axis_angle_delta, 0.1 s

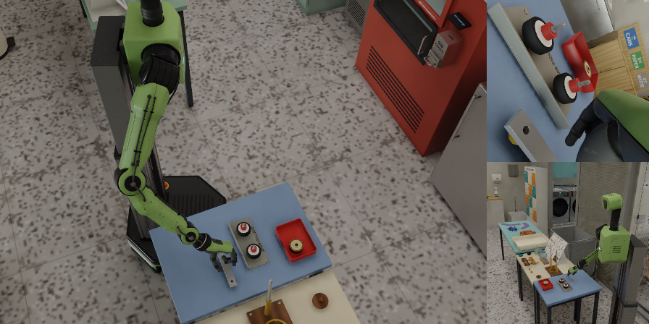R 264 -533 51, 19 -50 -85, 94 35 0, 26, tips 14 18 124, 15 75 125, 7 44 74, -10 41 66. Base. Camera 302 -1341 1882, 1 57 -82, 100 -2 0

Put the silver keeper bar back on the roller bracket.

position: 0.0 0.1 -0.7; rotation: -0.98 -0.22 0.00 0.5; gripper: 2.6; thumb: 0.0 0.0 0.0; middle: 0.0 0.0 0.0; ring: 0.0 0.0 0.0
base: 0.0 0.0 0.0
